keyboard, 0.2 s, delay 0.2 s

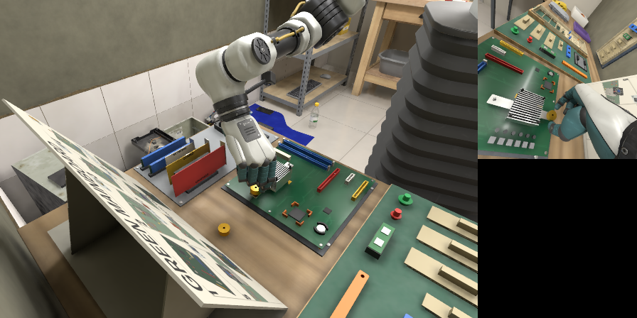R 38 397 425, -1 100 1, 57 1 -82, 16, tips 14 25 124, 15 69 125, 6 43 74, -10 40 66, -21 39 60. Base. Camera 441, 1 62 78, 100 -1 0

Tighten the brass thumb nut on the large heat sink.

> f6 q3
